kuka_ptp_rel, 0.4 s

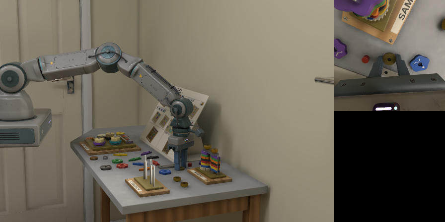R joints 0 73 -33 61 39 55 8, 696 -176 13, 0 0 -100, -68 -73 0, 30. Torso joints 562. Base. Camera 448 -1768 513, 12 98 -18, 99 -12 1

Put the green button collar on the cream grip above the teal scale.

PTP_REL {A1 -0.89, A2 -3.06, A3 -0.37, A4 2.70, A5 -0.66, A6 0.56, A7 -0.27}
GRIP(20.4)
